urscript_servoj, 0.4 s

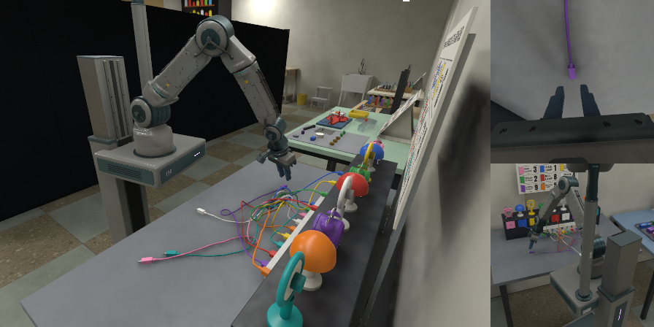R joints 5 42 20 112 15 14 -65, 565 160 60, 19 32 -93, -86 51 0, 26. Torso joints 543. Camera 729 -752 526, -32 85 -42, 93 37 4
servoj([0.0892, 0.7333, 0.3495, 1.9575, 0.2601, 0.2416, -1.1304])
rq_move(195)
set_torso([0.543])

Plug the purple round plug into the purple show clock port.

servoj([0.1002, 0.7643, 0.3579, 1.9535, 0.2504, 0.2219, -1.1474])
